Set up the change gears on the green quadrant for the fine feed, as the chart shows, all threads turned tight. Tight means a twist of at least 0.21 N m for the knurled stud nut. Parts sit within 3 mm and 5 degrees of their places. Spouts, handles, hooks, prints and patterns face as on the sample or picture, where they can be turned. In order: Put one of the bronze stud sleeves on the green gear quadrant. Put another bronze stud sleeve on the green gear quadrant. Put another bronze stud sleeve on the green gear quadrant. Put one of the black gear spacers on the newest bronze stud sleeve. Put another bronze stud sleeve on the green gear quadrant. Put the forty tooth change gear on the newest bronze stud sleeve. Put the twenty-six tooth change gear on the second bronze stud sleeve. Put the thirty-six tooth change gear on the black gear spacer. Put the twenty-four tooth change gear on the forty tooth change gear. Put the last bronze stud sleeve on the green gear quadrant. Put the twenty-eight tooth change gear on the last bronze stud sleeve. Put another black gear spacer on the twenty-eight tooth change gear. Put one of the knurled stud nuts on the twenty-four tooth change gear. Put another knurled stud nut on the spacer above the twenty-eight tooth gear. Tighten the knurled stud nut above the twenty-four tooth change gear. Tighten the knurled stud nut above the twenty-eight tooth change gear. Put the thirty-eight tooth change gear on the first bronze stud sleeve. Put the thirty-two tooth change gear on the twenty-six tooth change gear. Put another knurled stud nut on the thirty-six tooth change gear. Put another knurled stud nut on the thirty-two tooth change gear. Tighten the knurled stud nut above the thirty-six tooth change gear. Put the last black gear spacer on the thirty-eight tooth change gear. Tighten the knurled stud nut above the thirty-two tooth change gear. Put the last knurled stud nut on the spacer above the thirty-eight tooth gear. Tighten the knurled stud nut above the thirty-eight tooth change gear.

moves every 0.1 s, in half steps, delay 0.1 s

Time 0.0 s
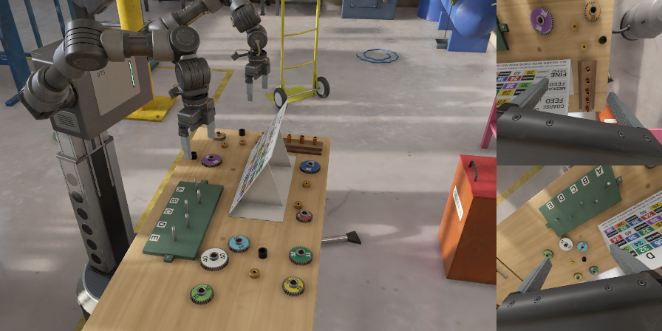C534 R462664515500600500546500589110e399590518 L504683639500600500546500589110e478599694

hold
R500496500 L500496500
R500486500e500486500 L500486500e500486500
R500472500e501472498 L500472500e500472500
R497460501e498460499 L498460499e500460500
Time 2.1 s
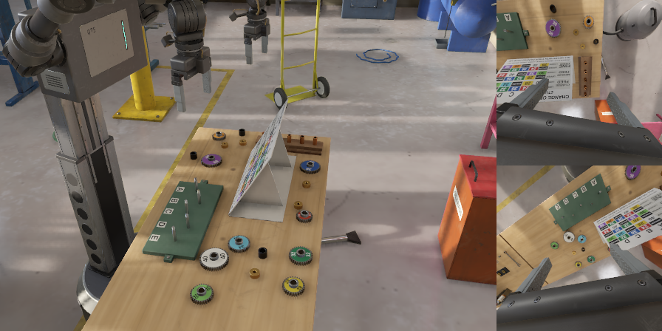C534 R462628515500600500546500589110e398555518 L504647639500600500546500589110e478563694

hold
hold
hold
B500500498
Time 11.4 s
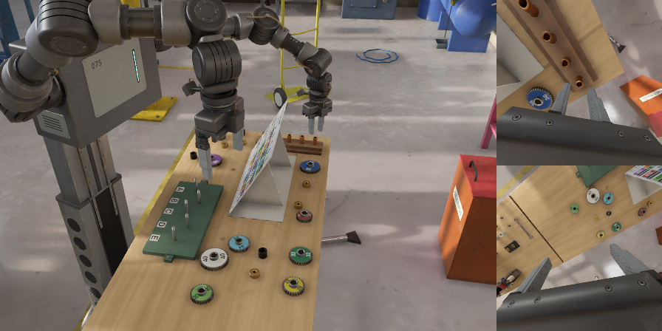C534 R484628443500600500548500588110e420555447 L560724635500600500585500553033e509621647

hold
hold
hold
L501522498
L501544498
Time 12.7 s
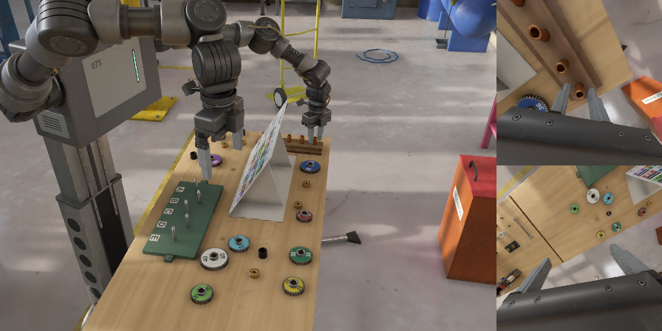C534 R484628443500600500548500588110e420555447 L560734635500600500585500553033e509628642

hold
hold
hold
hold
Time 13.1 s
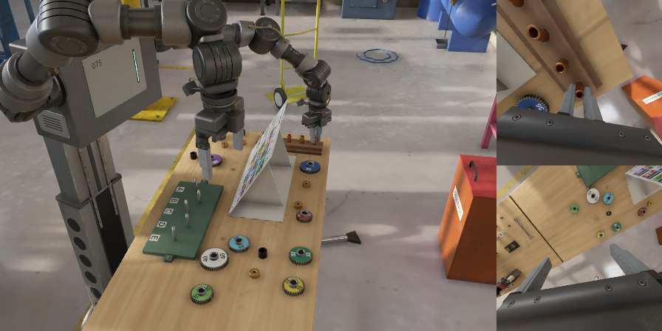C534 R484628443500600500548500588110e420555447 L561734635500600500585500552016e510628642

hold
hold
L499470497
L499440490500502500500
L490418472499506502500
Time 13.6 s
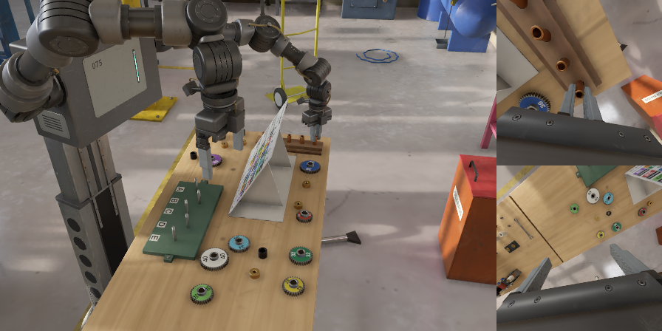C534 R485628443500600500548500588110e421555447 L561728634501600500585499552016e509624645

L479412450499510502500e496436520
L475412437500512500500
L473416431500514500500
L473418429499514502500
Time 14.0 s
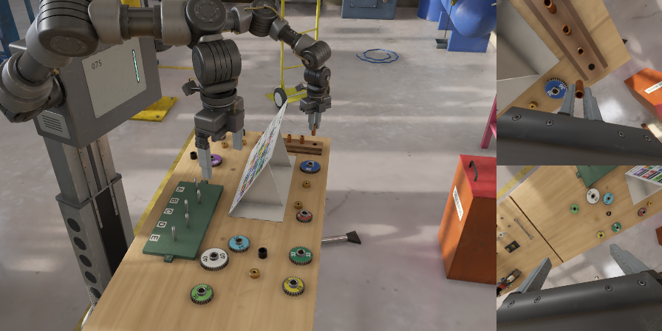C534 R484628443500600500548500588110e421555447 L557712624501600500589499545016e508614648

L469420427499516502500
L468420424500516500500
L466424425502516501500
L461424425501518503500e508442468
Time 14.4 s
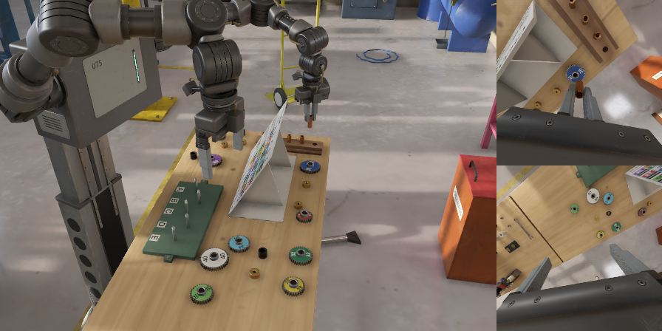C534 R484628443500600500548500588110e421555447 L549692606501600500594499533016e509603647

L458426423499520502500e505438469
L454430425499520502500e503436465
L447434426499520502500e502442462
L439438428500520500500e499444463
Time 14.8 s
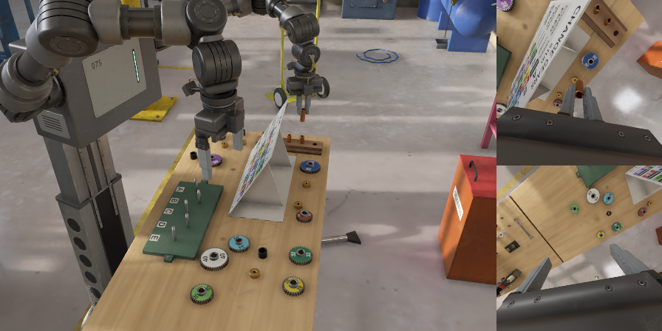C534 R484628443500600500548500588110e421555447 L541679592500600500598500520016e509593642

L429450433500520500500e498448462
L418464433499520502500e499458463
L411482437499520502500e503474461
L409498437499520502500
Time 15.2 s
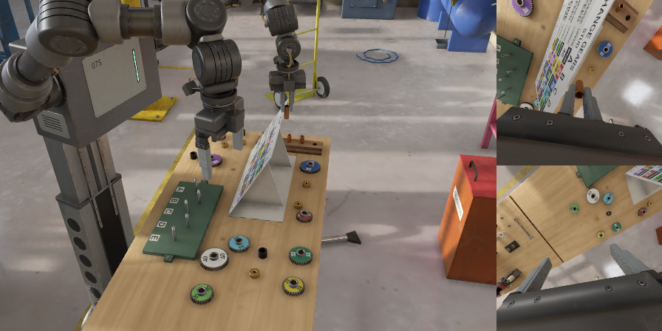C534 R484628443500600500548500588110e421554447 L525669577501600500600499506016e509582634

L409512437499520502500
L410522436499520502500
L412528435499520502500
L413532433500520500500e511504404
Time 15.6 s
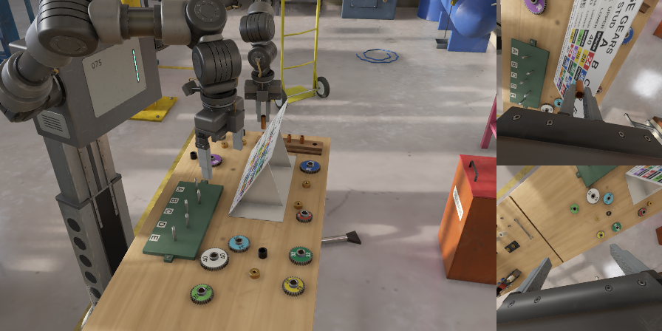C534 R484628443500600500548500588110e421554447 L505672564500600500600500490016e511580622

L415534434500518500500
L416536432499518502500
L417538430499520502500
L420540430499520502500
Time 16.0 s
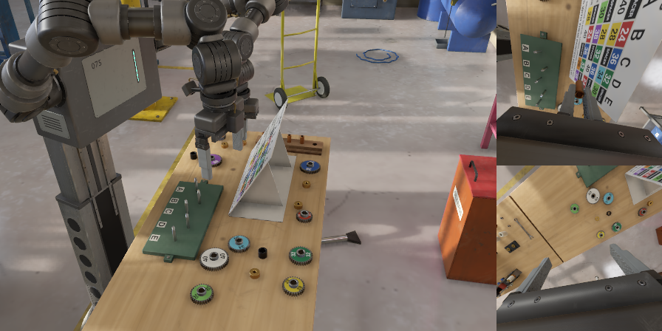C534 R484628443500600500548500588110e421555447 L487680549500600500597500476016e513583600

L422540431500516500500e480528380
L423540432500516500500e470526382
L422540429500516500500
L422540429500516500500
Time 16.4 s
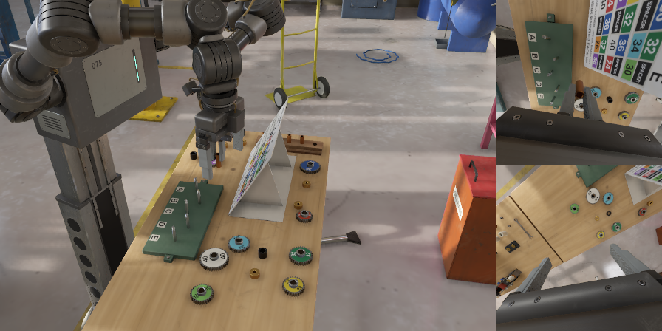C534 R484628443500600500548500588110e421555447 L470689534500600501593500464016e509589574

L424540430497516501500
L424542430497514501500
L428542432500514500500
L431540434500512500500
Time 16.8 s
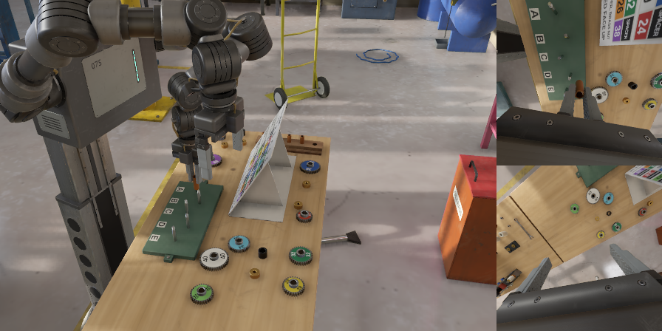C534 R484628443500600500548500588110e421555447 L454698519500600500589500454016e499598552

L437538439498510499500
L446534448498508499500
L458526459499508502500
L472520471
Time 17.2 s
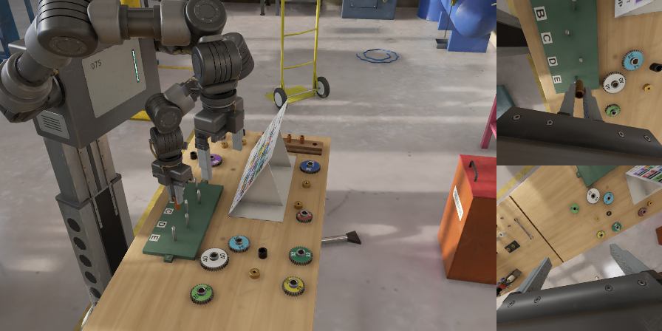C534 R484628442500600500548500588110e421555447 L441706506500600500585500447016e486607536

L483516484498502499500
L492514494498502499500
L496510498
hold
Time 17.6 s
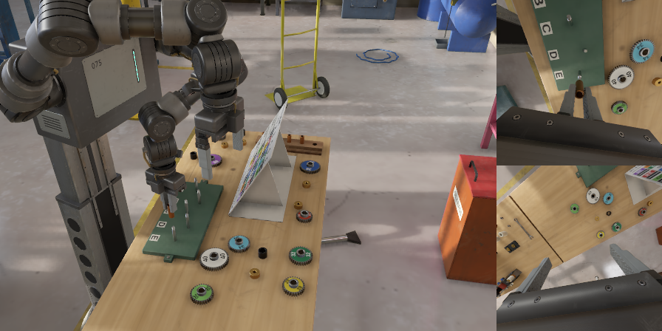C534 R484628443500600500548500588110e421555447 L438709503500600500584500445016e482610532

L500502500
hold
hold
hold
L500524500
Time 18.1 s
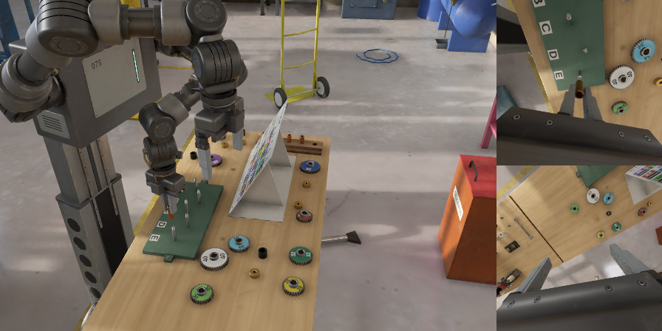C534 R484628443500600500548500588110e421555447 L438710503500600500584500445016e482611532

L501546498e501550503
L502544496e503556506
L503534499e502542505
L500532500
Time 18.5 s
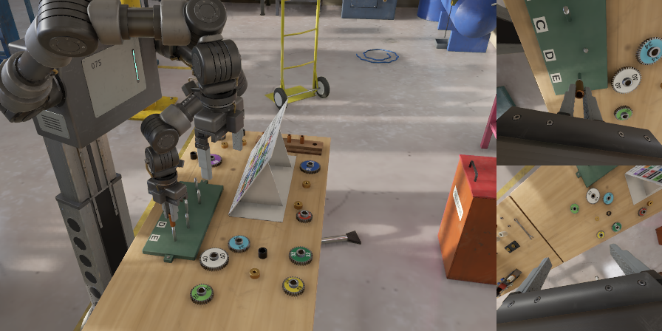C534 R484628443500600500548500588110e420554447 L438718502500600500584500445016e482619533

L499534502
L499534502
L500534500e495540504
L500536500e497550510
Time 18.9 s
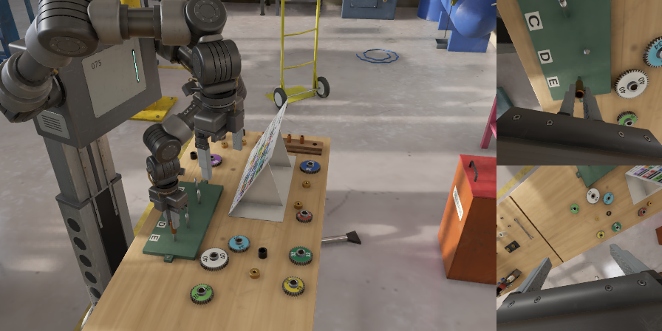C534 R484628443500600500548500588110e420555447 L438726502500600500584500445016e481628534

L500534500e497544510
L502526501e497526505
L499516502e497510501
hold
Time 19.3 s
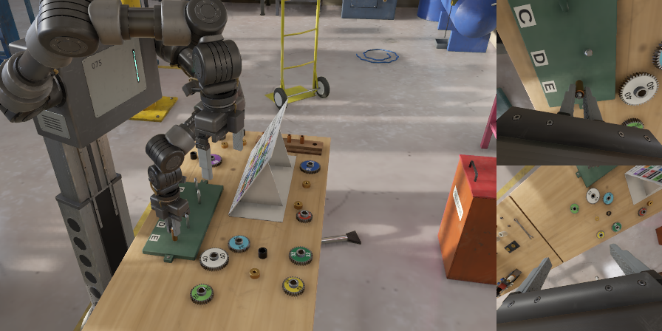C534 R484628443500600500548500588110e420555447 L438732502500600500584500445016e481634535

hold
hold
L502500501500500500513
hold
hold
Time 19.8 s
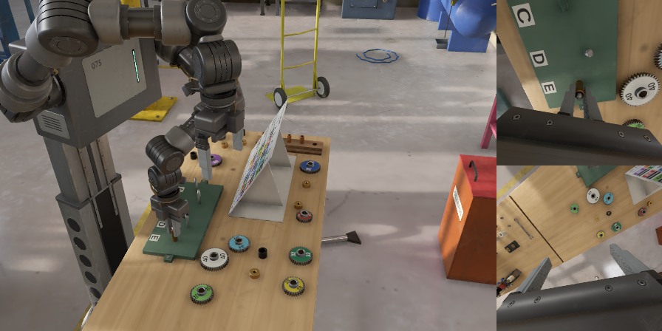C534 R484628443500600500548500588110e420555447 L438732502500600500584500445018e480635535

hold
hold
hold
L498470499500500500504
L501442503
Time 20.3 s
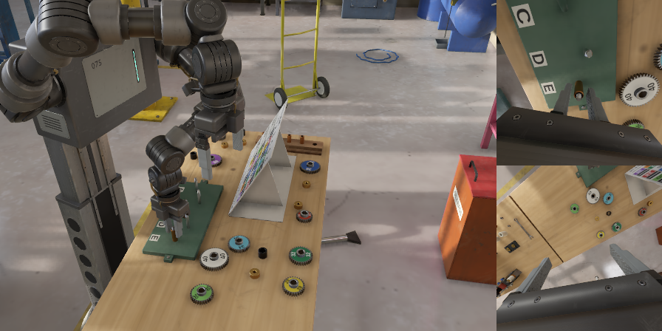C534 R484628443500600500548500588110e420555447 L438730502500600500584500445033e481633535

L516438517
L531446535
L549446553
L562446567e564438555
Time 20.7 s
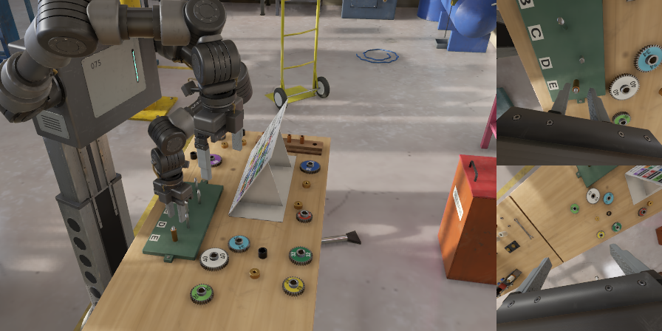C534 R484628442500600500548500588110e420555447 L442719507500600499584500445033e486626538

L567448574e563424561
L568450575e561430569
L566450576502502501500e557442580
L566450576
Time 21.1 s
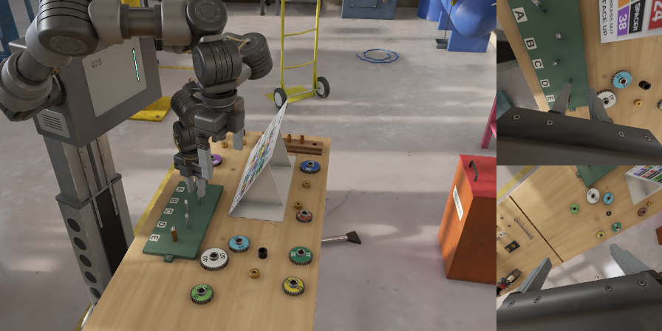C534 R484628443500600500548500588110e421554446 L457707523500600499584500445033e500612551

L568452577
L571452579
L569454578
L568456577
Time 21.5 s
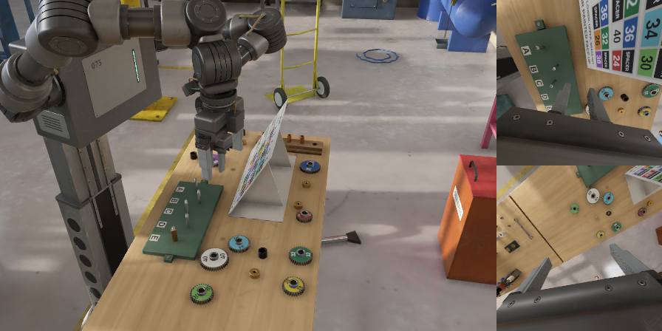C534 R484628443500600500548500588110e420555447 L472697540500600499583500445033e511602573

L569456578501502498500e520456620
L567456579e510456621
L568458580
L567458582502502501500
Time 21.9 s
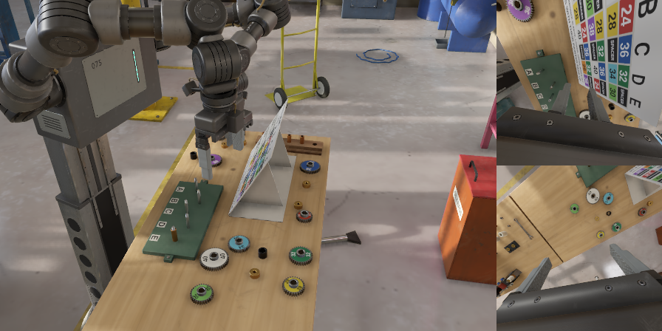C534 R484628443500600500548500588110e420555447 L489686559500600500583499444033e516591607

L567462582
L569462583
L568464584e470482611
L566468583e463472598
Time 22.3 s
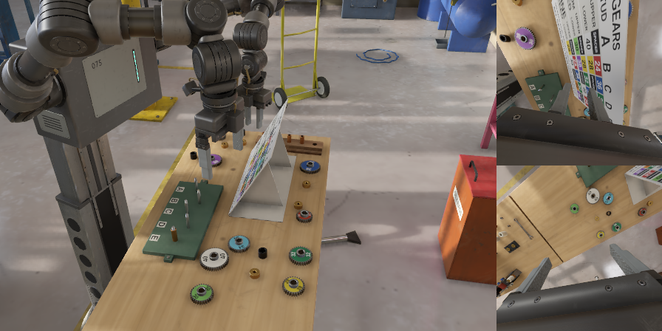C534 R484628443500600500548500588110e420555447 L501679575500600500582500443033e513589628

L568468584501502498500e461480590
L567472586e463498582
L568476589500502500500e464508576
L568480589
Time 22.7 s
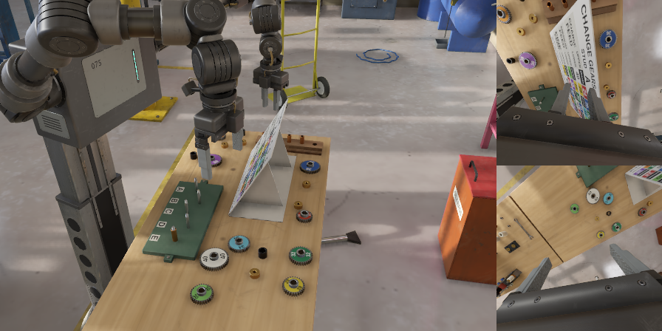C534 R484628443500600500548500588110e420555447 L518672596500600499581500442033e503586652

L569486592
L567494591
L567504591503502499500
L565514590e484512525
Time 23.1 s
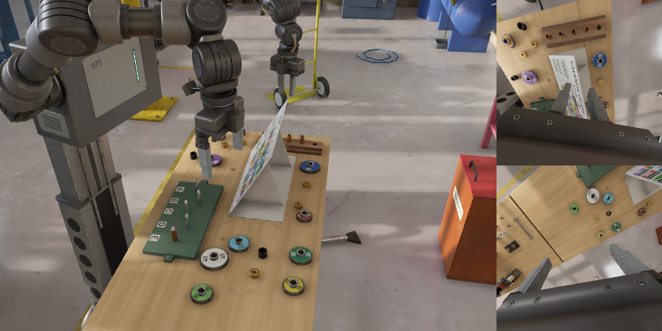C534 R484628443500600500548500588110e420555447 L531670613499600499581500442033e498589661

L561534585
L556554578502502496500
L544578562
L534594548
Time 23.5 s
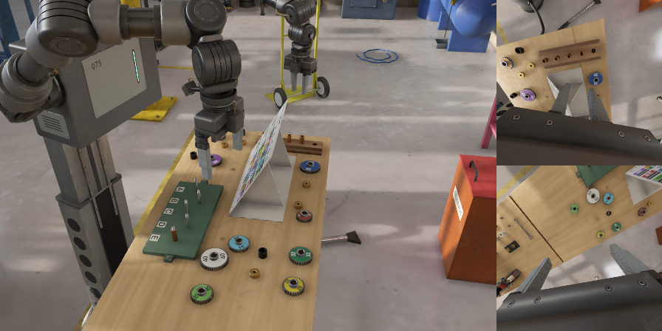C534 R484628443500600500548500588110e420555447 L543679631499600499580500440033e496594665

L523606533
L516610520501502498500e515562492
L509610512e514570491
L504608509
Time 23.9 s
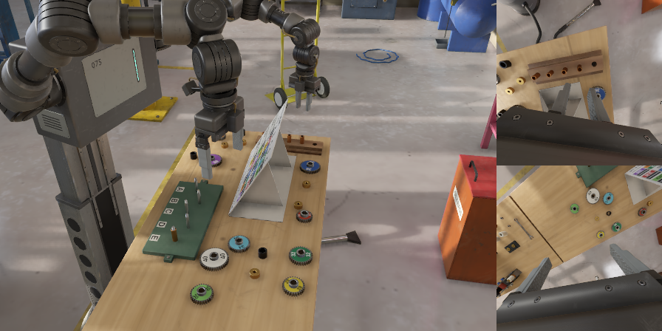C534 R484628443500600500548500587110e420554447 L547701638499600500580500440033e499604664

L504592502
L501574498
L499554497
L499536497
